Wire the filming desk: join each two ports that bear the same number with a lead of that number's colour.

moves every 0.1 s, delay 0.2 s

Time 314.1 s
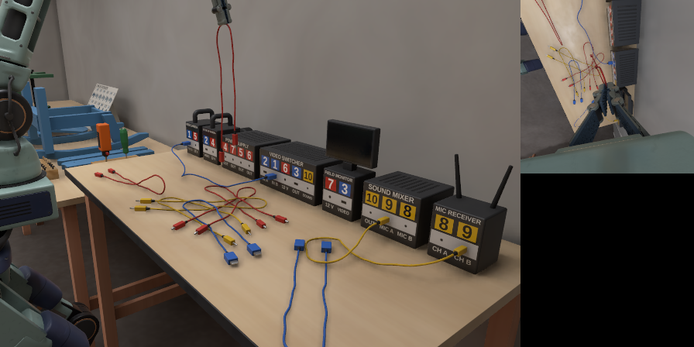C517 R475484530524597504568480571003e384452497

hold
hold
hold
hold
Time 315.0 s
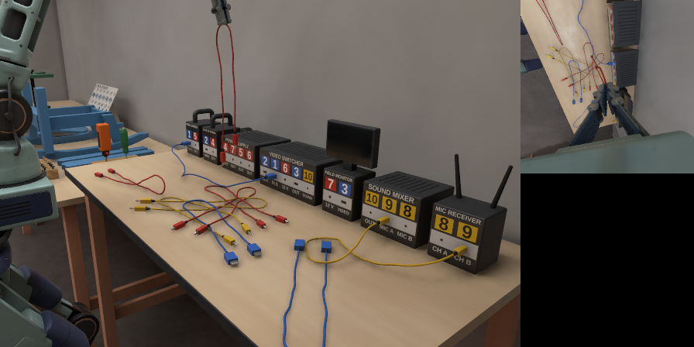C517 R475484530523597505567481572003e384452497

R481500517498488501500
R476500522498486501500
R471500527498482501500
R467500532497479501500
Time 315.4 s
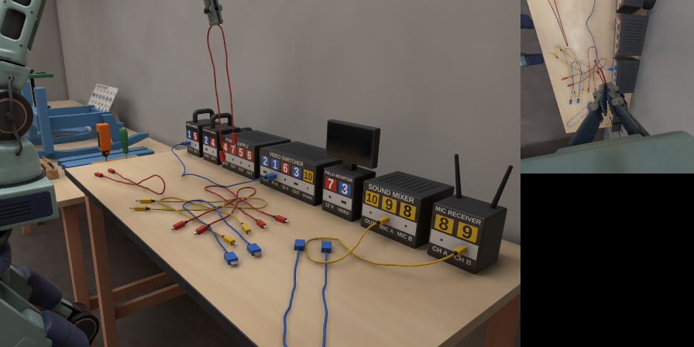C517 R468484537521598505555483582003e382451497

R463499537497476501500
R458500541497473501500
R452500545498469500500
R449500548498467500500
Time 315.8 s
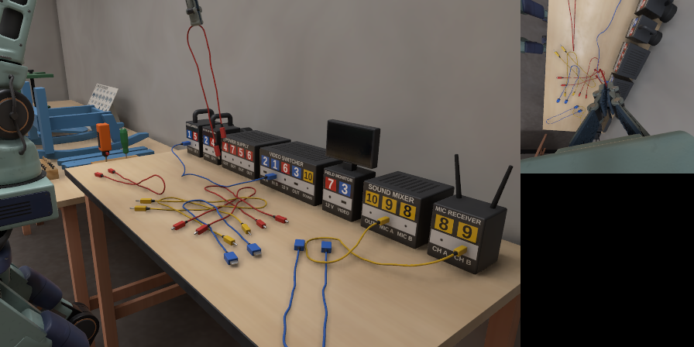C517 R453484552518598507525488596003e376450497

R449500549499467499500
R452501547499469499500e489501512
R456500542500471499500
R461501538500475499500
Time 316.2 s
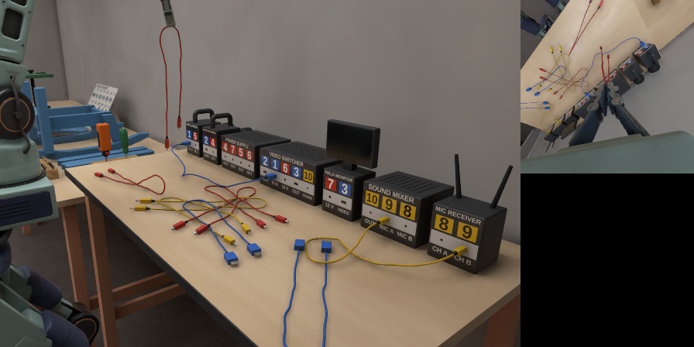C517 R431485573515598513476491597003e372450499

R466507533499478499500
R470514529497480500500
R475524524495484502500
R482533518493487503500
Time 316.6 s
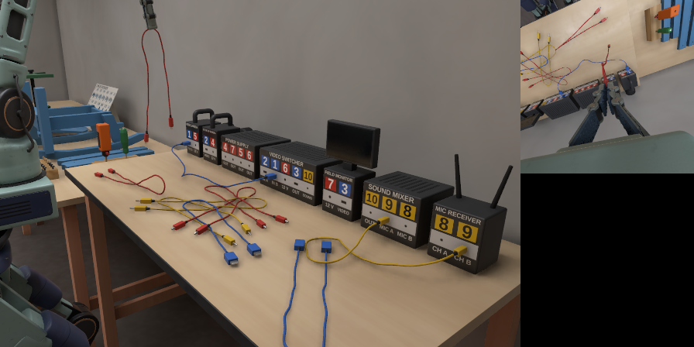C517 R414487589512598515442494582003e368451505

R495542506494490503500
R510548493497493502500
R523550479499496501500
R531551471
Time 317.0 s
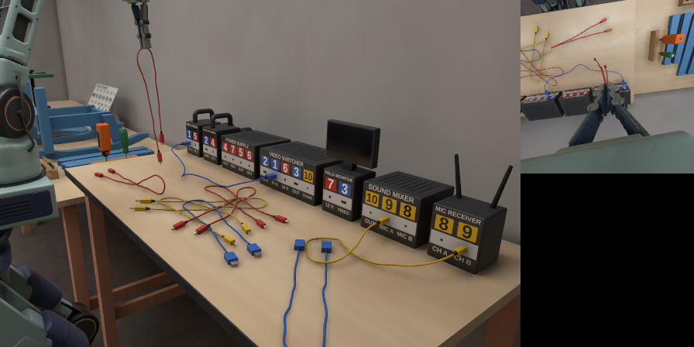C517 R408503594506600508428499570003e369454511

R534551469499500499500
R535551468
R535550468499500500500
R535550468
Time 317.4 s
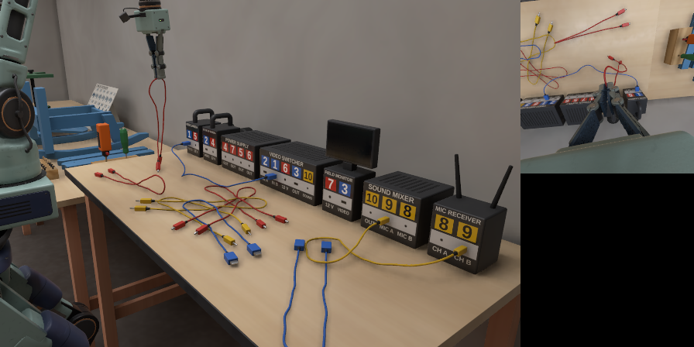C517 R421525582506600507427499568003e370451504

R535551468499500500500
R535551468
R536551468499500500500
R535551469
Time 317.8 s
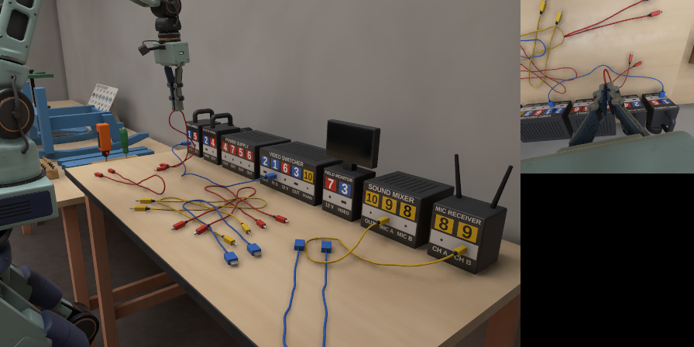C517 R437548568505600506427500568003e375451502

R535552469
R535551468e526515513
R534549469
R532547471
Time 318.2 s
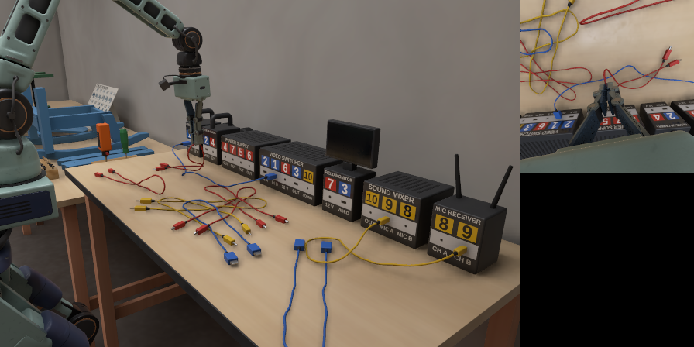C517 R452571554504600505427500568003e385456507

R527541474
R522533479
R515521487
R509513492500500499531
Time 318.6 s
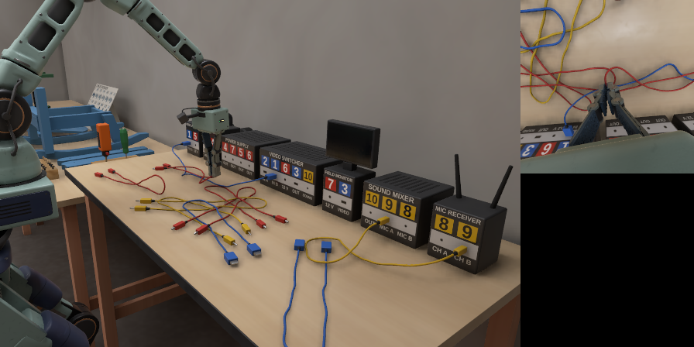C517 R465590541504600505427500568003e398464511

R504505496
hold
hold
R500500501
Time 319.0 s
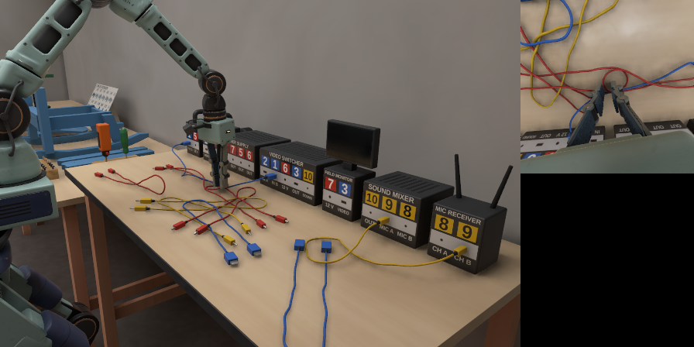C517 R468595538505600505427500568017e404467511

hold
hold
hold
R500491500
R499480500
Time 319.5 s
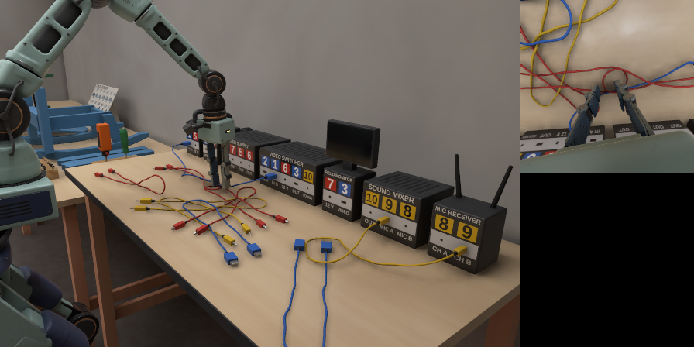C517 R468595538505600505427500568034e404467511

R496469503500496500500
R491464508500489500500
R482471517502478499500
R474483524503469499500
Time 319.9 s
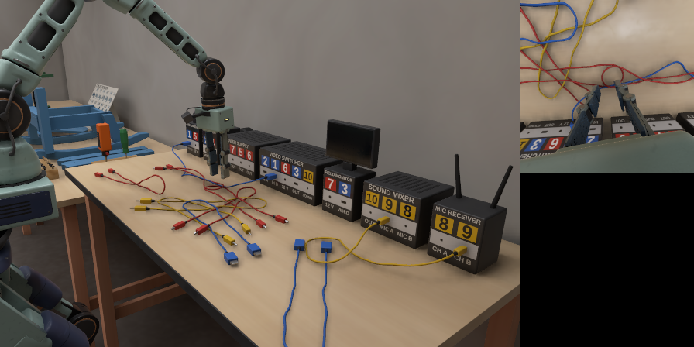C517 R467585539505600506423500564034e400464508

R470493529503463499500
R468498531504460499500
R467499532504459500500
R467499532504459501500
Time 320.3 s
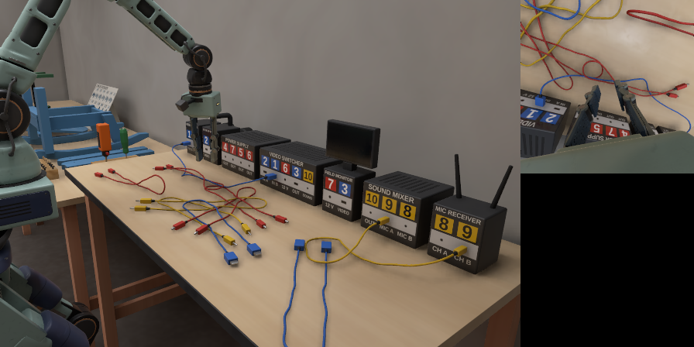C517 R456578550503599512402500521034e394458503

R467500532505459501500
R467500531505459502500
R467499531504459503500
R467499532503459503500
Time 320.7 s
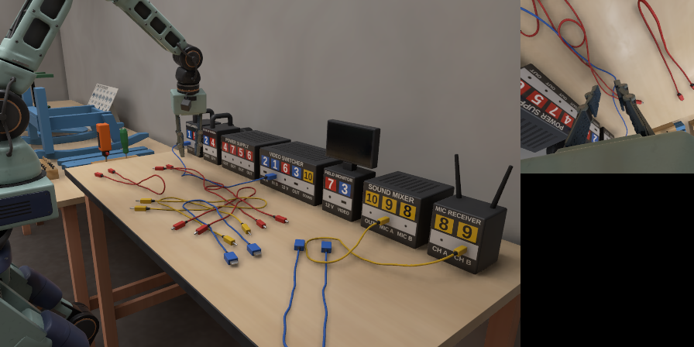C517 R441578564493598517409500459034e394458502

R466500531503459504500e510513517
R466499531503459504500
R468499530502461504500
R471501528501464504500
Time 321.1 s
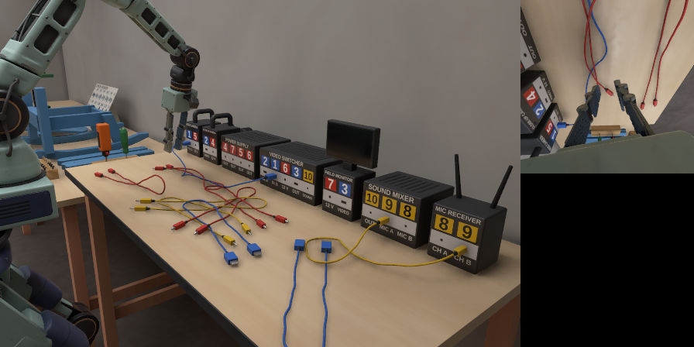C517 R428578576480597513444500417034e399462507

R479509520501473503500
R486516512501483502500
R493519505501492501500
R498518502
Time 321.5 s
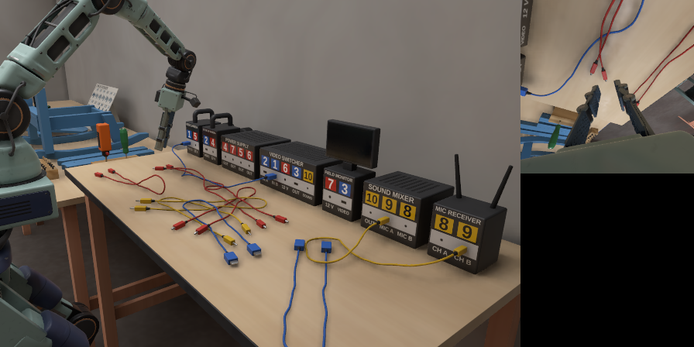C517 R415580588470595501496500400034e403470517

R500511500
R501505500
hold
R500500500
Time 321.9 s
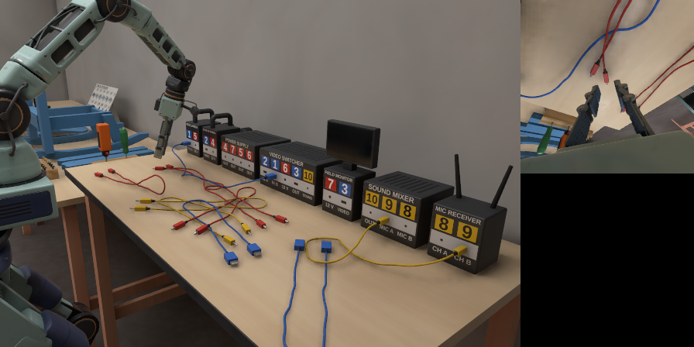C517 R414586589469595500500500400034e405474520

hold
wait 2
R500503500500503500488
R499507500500507500500
R499510500500509500500
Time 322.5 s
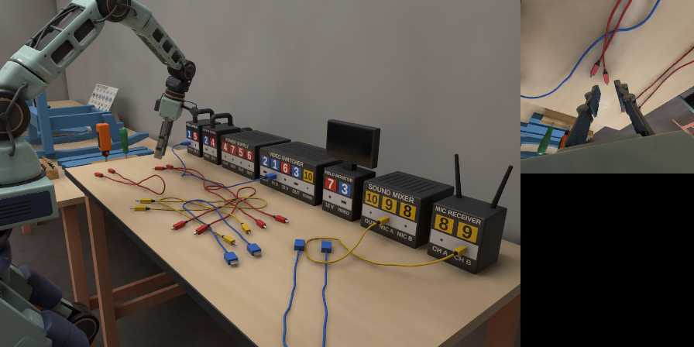C517 R414586589469595501499500400034e405474520

R499512499500508500500
R500517499500505500500
R500520500
R500516500
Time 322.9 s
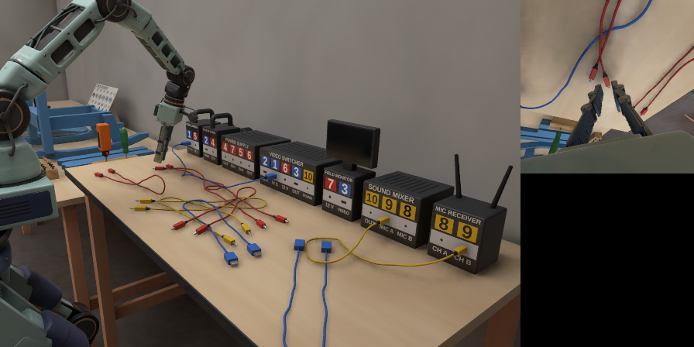C517 R414591589470595504488500401022e405475520

R500509500500500500478
R500504500
hold
hold
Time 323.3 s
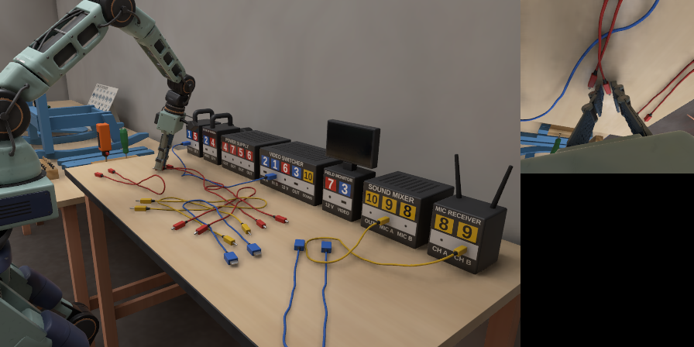C517 R414597589469595504487500401020e407477522

hold
hold
hold
hold
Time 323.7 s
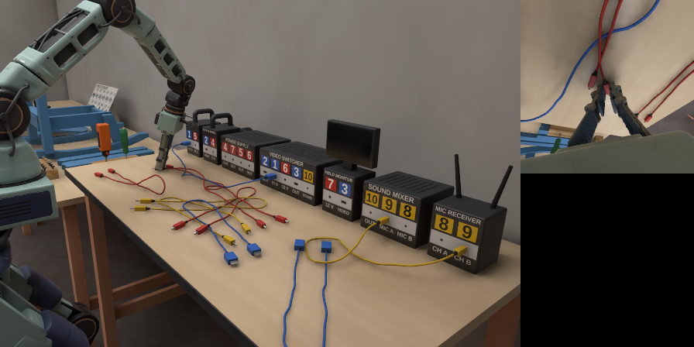C517 R414597589469595504487500401011e407478522

R500491500
R500480500
R502467500500504500500
R506462499500511500500
R513467497500522501500
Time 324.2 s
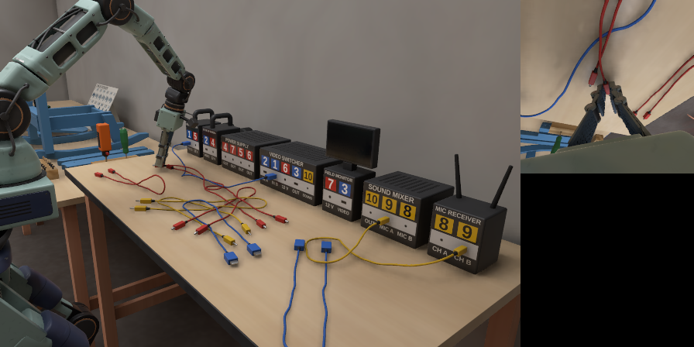C517 R414593589470595504487500401011e406476520

R519478496500532501500
R523489497500538501500e489485487
R524497497500541500500
R524500496500541500500
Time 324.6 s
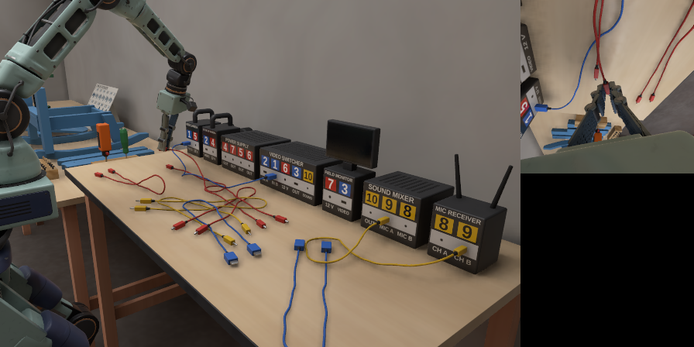C517 R419579588472595514456500410011e402467513

R525500496500541500500
R525499496500542500500
R525500496500542500500
R525500495500542500500
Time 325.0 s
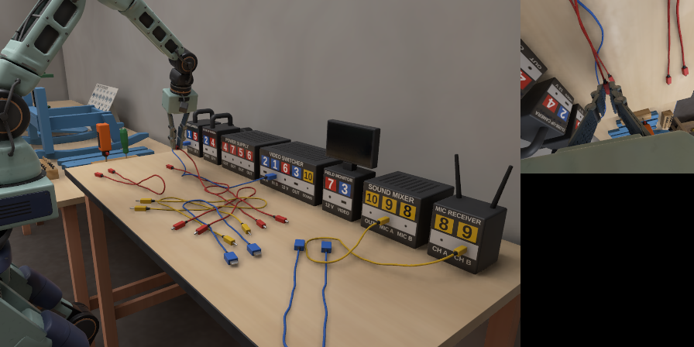C517 R430579587485595528412500452011e397462509

R525500495499542500500
R525499495499542499500
R524499495500542499500
R523500496500540500500e479505522
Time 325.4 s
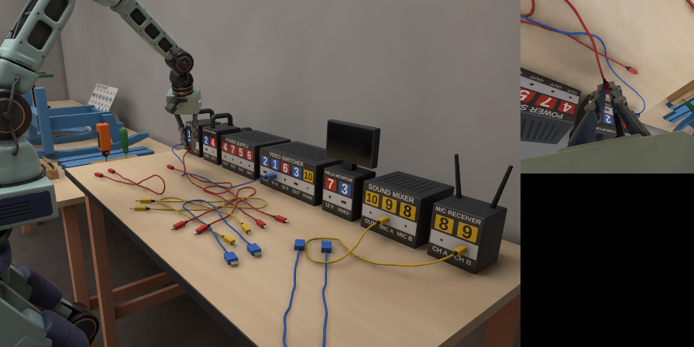C517 R441579584504595531401499515011e391460511

R523502497500537500500
R521510501500528500500
R520518505500519500500
R516521507500509500500
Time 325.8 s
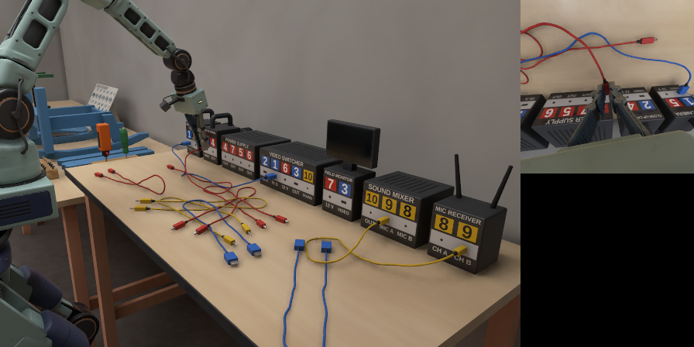C517 R452579582521595523427499568011e383462519

R511517507500502499500
R507509505
R504502503
hold
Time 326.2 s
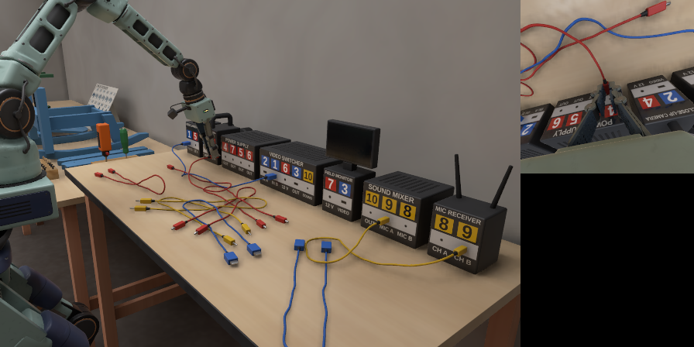C517 R459587585525595519440500580011e385469528

R500500501
hold
hold
hold
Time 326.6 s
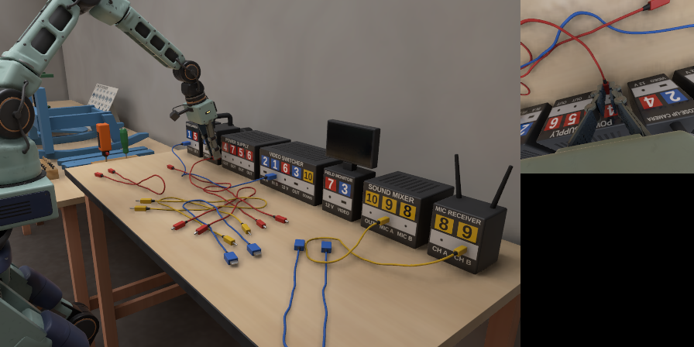C517 R460587586525595519440500580011e386470528

R502501501499501500500
R505502502
R506501504499500501500
R507500504
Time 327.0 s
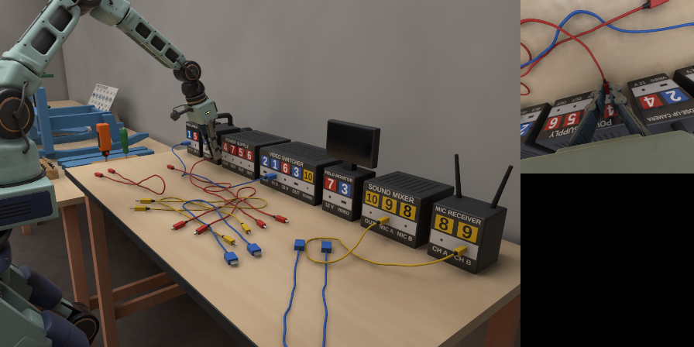C517 R460588586525595518440500580011e386470529

R508500506500500500500
R509501508
R511501509
R512501511
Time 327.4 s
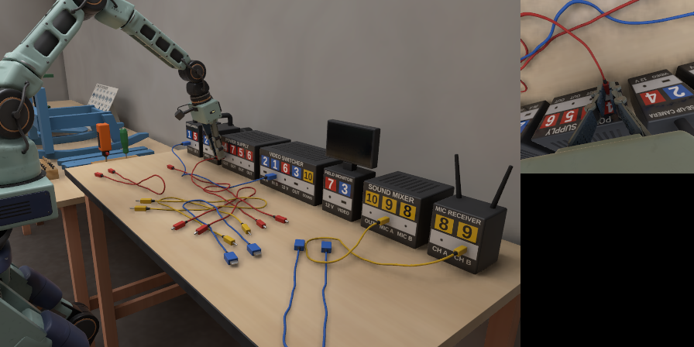C517 R463588588524596517440500580011e388473531

R511501509
R508501508
R504501504
R499501501
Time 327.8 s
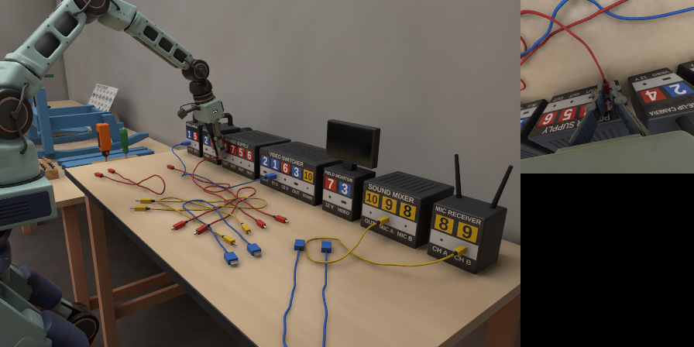C517 R464587589523596516440501580011e390475532

R498501500
hold
hold
hold
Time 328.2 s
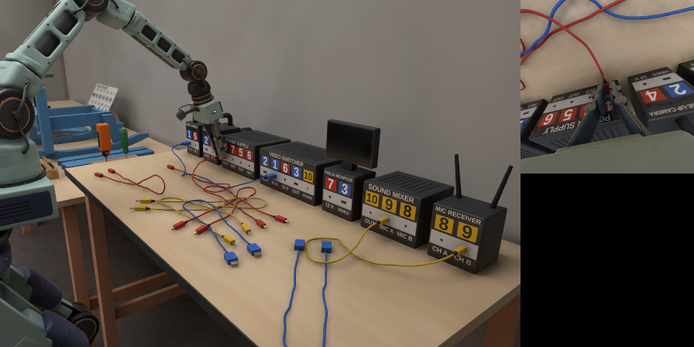C517 R464588589525595518440500580011e389473531

hold
R499500500500500500523
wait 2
R500500500
hold
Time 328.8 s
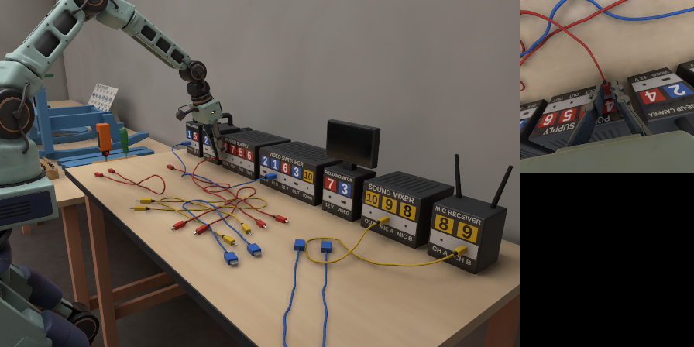C517 R464588589525595518440501580023e388473531

hold
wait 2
R496493497
R490486493500499500500
R483479491500495500500
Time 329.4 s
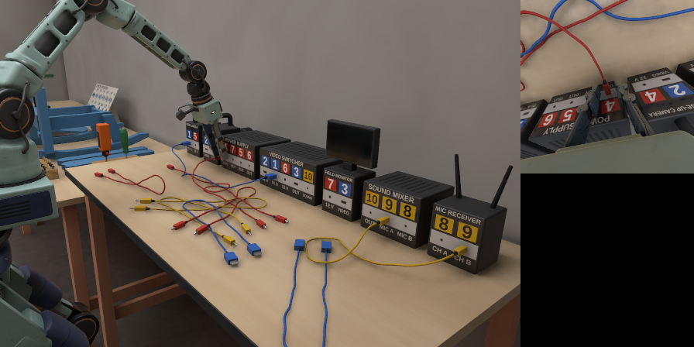C517 R464588588525595518440500580034e388473531

R479478491500490500500
R475485496500480501500
R473494502499469501500
R473499505499463500500
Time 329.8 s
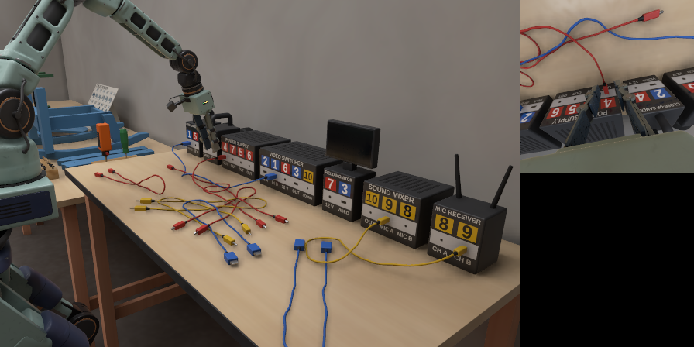C517 R457580585524595520434500575034e384466524

R471499507500460500500
R470499507500460501500
R471499507500460501500
R470499507500459501500
